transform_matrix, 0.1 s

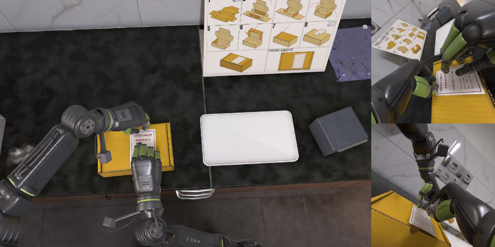R 490 72 967, 79 1 -62, 62 0 79, 6, tips 15 32 124, 15 62 125, 7 43 74, -10 40 66, -21 39 59. L 565 73 933, 4 -11 -99, -32 94 -11, 1, tips 15 -35 123, 16 -59 125, 6 -44 75, -10 -40 66, -22 -40 59. Base. Camera 253 -22 1842, 33 -4 -94, -11 -99 1
right matrix: -0.009 0.615 0.788 0.490 1.000 0.002 0.009 0.072 0.004 0.788 -0.615 0.967; gripper: 0.006; thumb: 0.015 0.032 0.124; index: 0.015 0.062 0.125; middle: 0.007 0.043 0.074; ring: -0.010 0.040 0.066; little: -0.021 0.039 0.059
left matrix: -0.947 -0.319 0.044 0.565 -0.322 0.941 -0.105 0.073 -0.008 -0.114 -0.994 0.933; gripper: 0.001; thumb: 0.015 -0.035 0.123; index: 0.016 -0.059 0.125; middle: 0.006 -0.044 0.075; ring: -0.010 -0.040 0.066; little: -0.022 -0.040 0.059
base: 0.000 0.000 0.000

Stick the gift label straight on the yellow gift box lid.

right matrix: -0.009 0.615 0.788 0.501 1.000 0.002 0.010 0.072 0.005 0.788 -0.615 0.950; little: -0.021 0.039 0.060
left matrix: -0.947 -0.319 0.042 0.565 -0.322 0.941 -0.103 0.076 -0.006 -0.111 -0.994 0.925; gripper: 0.009; thumb: 0.012 -0.027 0.126; index: 0.016 -0.060 0.125; middle: 0.007 -0.044 0.074; ring: -0.010 -0.041 0.066
